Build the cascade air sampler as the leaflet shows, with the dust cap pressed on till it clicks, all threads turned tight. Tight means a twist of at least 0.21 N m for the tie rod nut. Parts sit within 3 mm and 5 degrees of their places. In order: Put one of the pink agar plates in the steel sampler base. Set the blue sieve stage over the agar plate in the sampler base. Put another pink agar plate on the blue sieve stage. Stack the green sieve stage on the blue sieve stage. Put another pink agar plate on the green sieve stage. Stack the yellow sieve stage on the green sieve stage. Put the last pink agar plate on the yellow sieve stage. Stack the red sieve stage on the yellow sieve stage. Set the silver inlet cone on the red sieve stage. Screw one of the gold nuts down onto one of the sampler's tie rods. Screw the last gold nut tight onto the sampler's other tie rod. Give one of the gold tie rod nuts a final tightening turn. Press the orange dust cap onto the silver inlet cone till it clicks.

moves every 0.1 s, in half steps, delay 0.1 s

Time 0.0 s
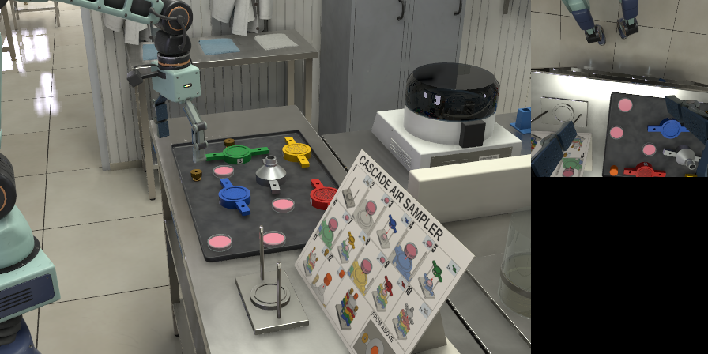C528 R455658582501600500442500582138e383562537

hold
B501501500
B504504500
B507509500
B511514500
B514518500
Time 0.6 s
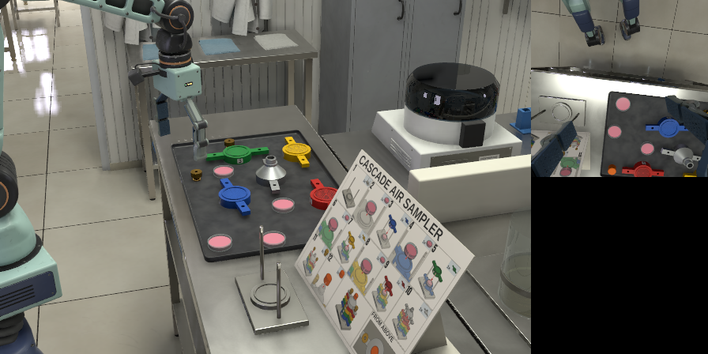C528 R455658585501600500442500582138e383562539

B517522500
B520526499
B523529499
B525532500
B527534500
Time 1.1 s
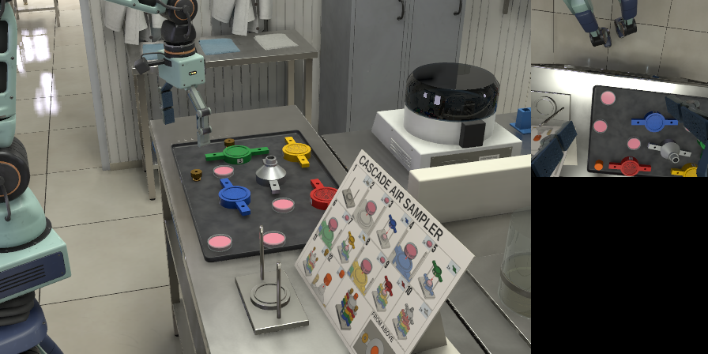C528 R456658602501600500442500582138e384562555

B528535500
B528536500
B529537499
B529537499
B529536500
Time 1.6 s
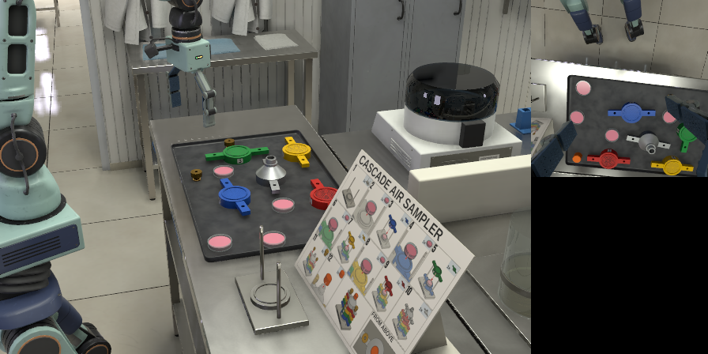C528 R457658627501600500442500582138e385562580

B528535500
B526533500
B524531500
B522528499
B521526499
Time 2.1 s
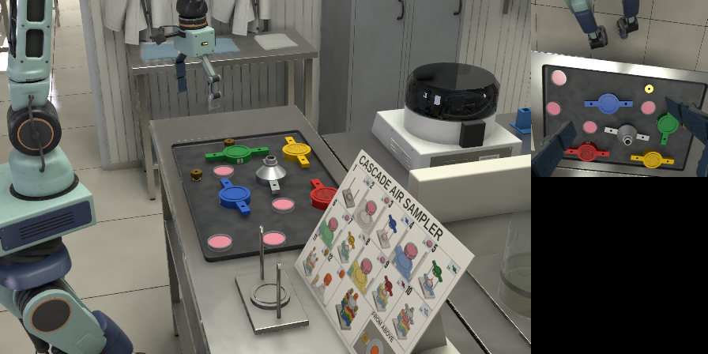C528 R458658651501600500442500582138e386562604

B519523500
B515520500
B511515500
B508510500
B505505500
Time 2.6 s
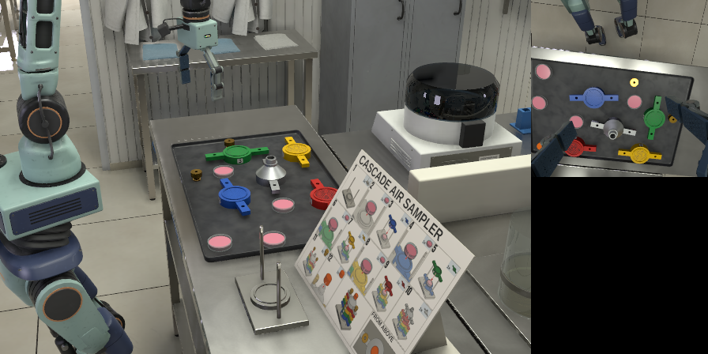C528 R459658665501600500442500582138e387562619

hold
hold
hold
hold
R503510487500504500495
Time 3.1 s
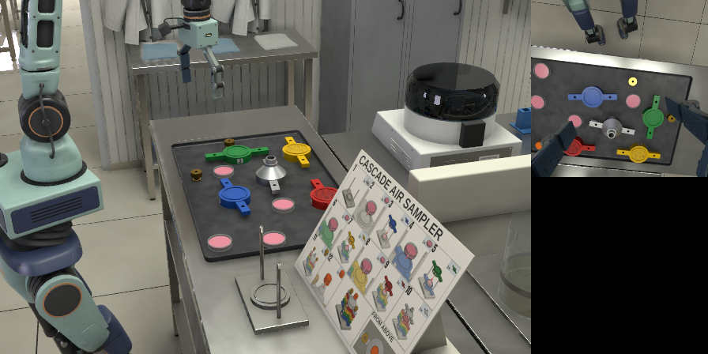C528 R459658665501600500442500582138e387562621

R505520470500510500485
R508532451500516500500
R510540436500520500486
R513548424500526500500
R514554418500528500481
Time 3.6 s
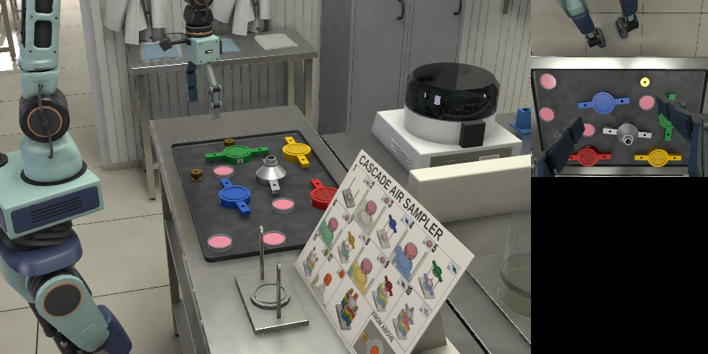C528 R461666653500600500454500589113e387561620

R513556417500528500500
R514554418500528500481
R514552418499528498500
R515554416497530499482
R515554416498530501500
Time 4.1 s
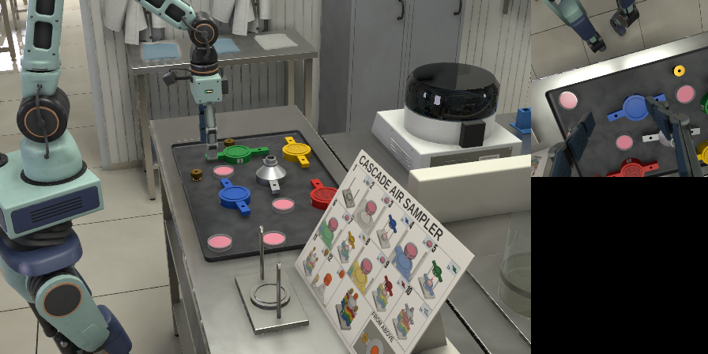C528 R465681630500600500480500598085e392562618

R514554418500528500487
R513556417499528498500
R513554417497528499500
R514556418498528501500
R515558420500528500500
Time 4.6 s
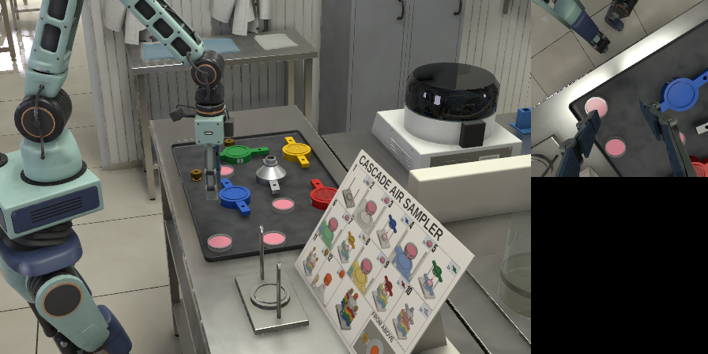C528 R468697607500600500507500600068e404565615

R512558435499524498500
R508558453499520498500
R505550475499512498500
R503536489
R499516498
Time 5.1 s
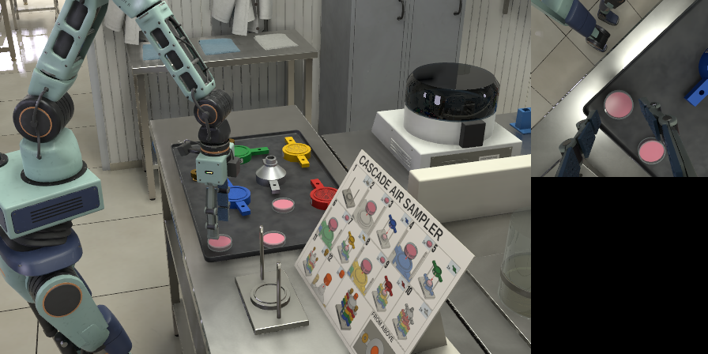C528 R471712594500600501525499597068e419572609

R498506501
R500500500
hold
R500502500
R500516500
R500530500498500501500
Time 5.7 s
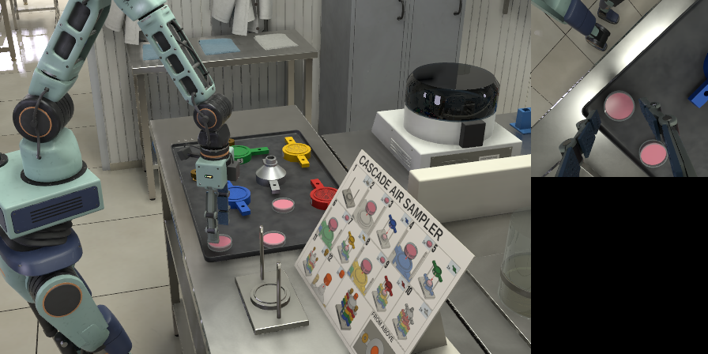C528 R471714593500600500525500597068e420573609

R500532500
R500524500
R500512500
hold
hold
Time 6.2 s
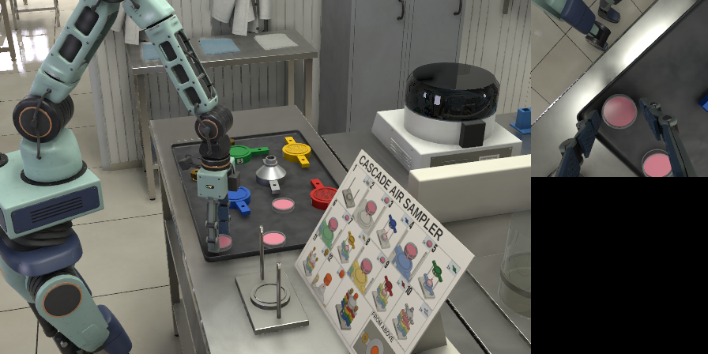C528 R471720593500600499525501597068e425576609

hold
R499500498500500500485
hold
R500500500
hold
hold
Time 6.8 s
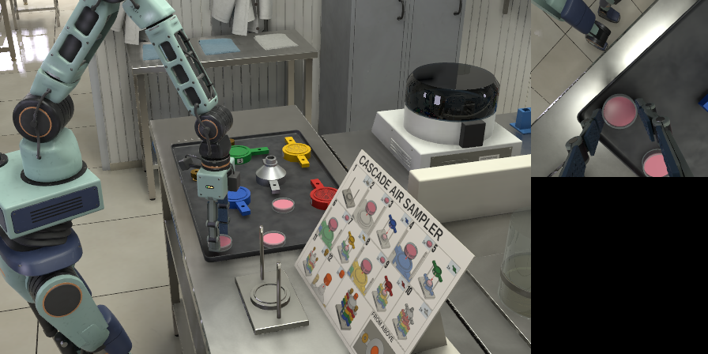C528 R471720593500600499525501597056e425576609

hold
R500490500500500500496
R500474500
R501454497500504500500
R504434494500508500500
R507426487500516500500
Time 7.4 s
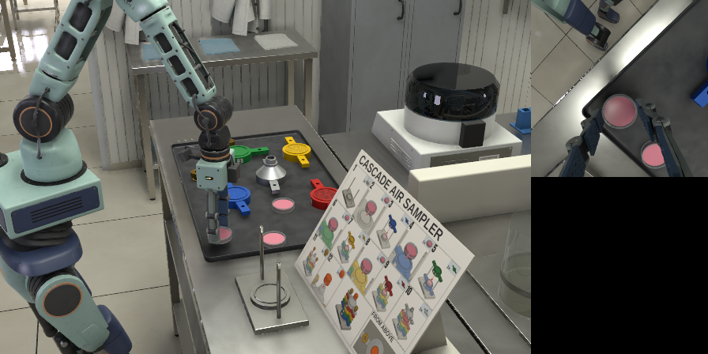C528 R471712593500600499527500596056e421573609

R511432481501526502500
R514442475501532502500
R517446471500534500500
R519446468500536500500
R519448463500536500500
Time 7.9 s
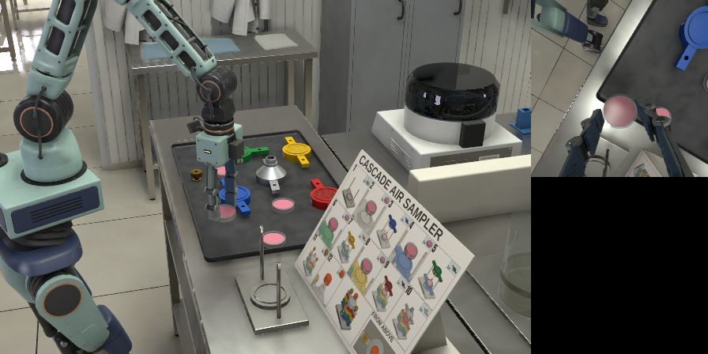C528 R474695586500600500552500586056e412568611

R522454460500534500500
R525460456500534500500
R525466453498534501500
R527472448498534501500
R530476444500536500500
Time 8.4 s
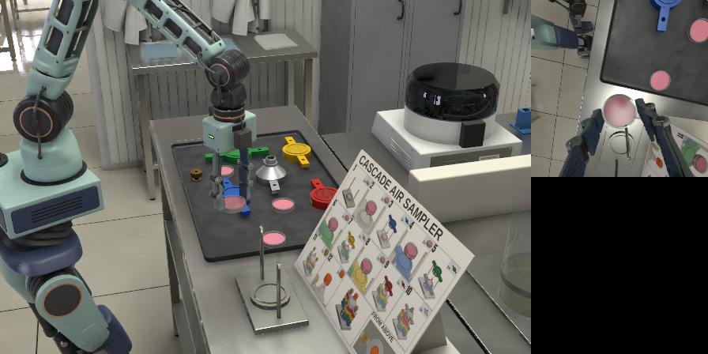C528 R481683574500600500577500564056e412569609

R531482442500536500500
R532490443500534500500
R532494443499534498500
R534498440499532498500e535524473
R536500430499528498500e541532466
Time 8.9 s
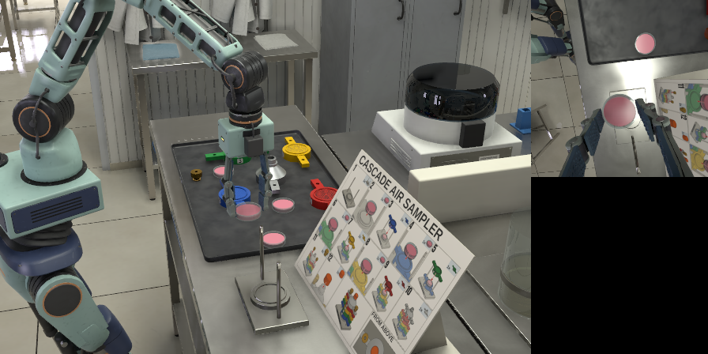C528 R489679559500600500594500535056e422574605

R539514426500520500500e548542462
R540536425
R534562440
R518584466
R507590487
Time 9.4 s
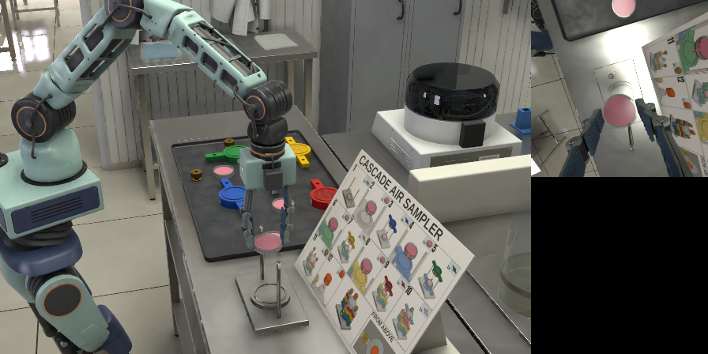C528 R499689540499600501597501523056e435587594

R502580499
R498562501
R498544501499500498500
R501524502
hold
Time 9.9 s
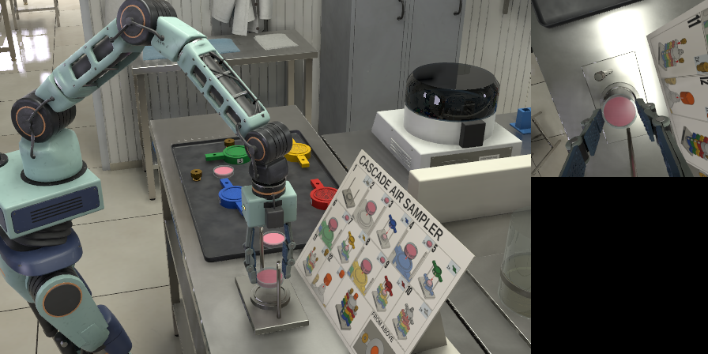C528 R499707539500600500597500523056e441594590

hold
hold
hold
R500510500
R500520500
R500522500
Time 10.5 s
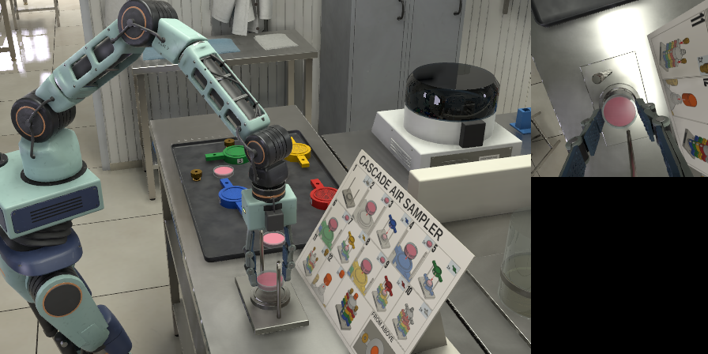C528 R499709540500600500597500524056e441595590

R502518499
hold
hold
hold
hold
R500502500
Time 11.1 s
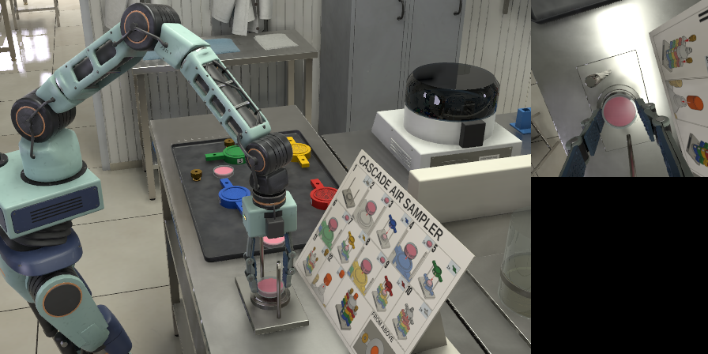C528 R499712540500600500597500524056e443596590

hold
R500504500
R500506500
R500508500
R500510500
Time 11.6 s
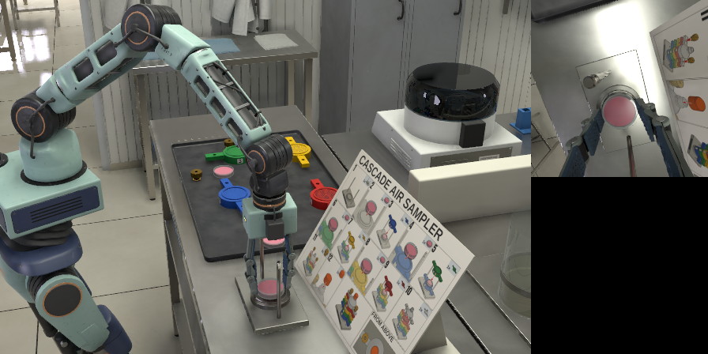C528 R499713540500600500597500524056e443597590

R500508500
hold
hold
R500500500500500500514
hold
